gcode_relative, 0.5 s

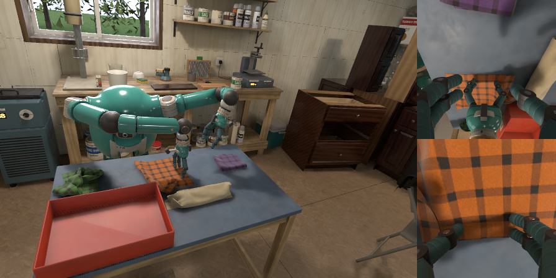R 450 203 24, -1 -1 -100, -100 -6 1, 63, tips 0 -40 145, 12 40 147, -12 40 147. L 448 345 164, 1 -37 -93, 100 2 0, 67, tips 0 43 146, 12 -41 147, -12 -41 147. Base. Camera 1330 -113 689, -79 40 -46, 40 91 11

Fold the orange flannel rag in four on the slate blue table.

T1 G91 G1 X-0.2 Y-0.5 Z-2.8 A0.0 B0.0 C0.0 S64.3
T2 G91 G1 X0.0 Y0.0 Z0.0 A0.0 B0.0 C0.0 S66.9
